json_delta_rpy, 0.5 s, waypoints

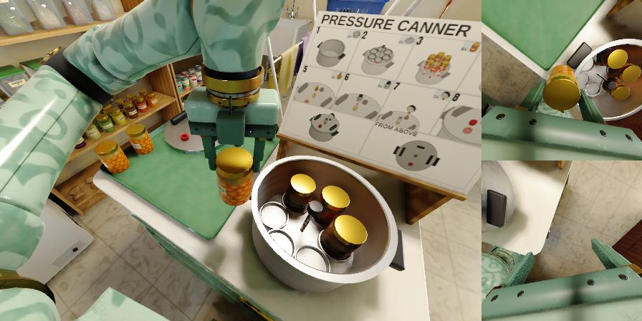R 366 -369 200, 0 1 -100, 42 -91 -1, 110. L 379 112 252, -1 1 -100, 30 -95 -1, 62. Base. Head 21 46. Camera 186 28 473, 65 24 -72, 35 -94 0

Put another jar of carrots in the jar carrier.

{"right": {"position": {"x": -0.4, "y": -0.1, "z": 0.1}, "rotation": {"roll": 0.1, "pitch": 0.0, "yaw": 0.0}}, "left": {"position": {"x": -23.0, "y": -192.7, "z": 8.7}, "rotation": {"roll": -0.6, "pitch": 0.3, "yaw": -9.9}, "grip": 0.48}, "base": {"forward": 0.1, "left": -0.3, "turn_left": 0.0}}
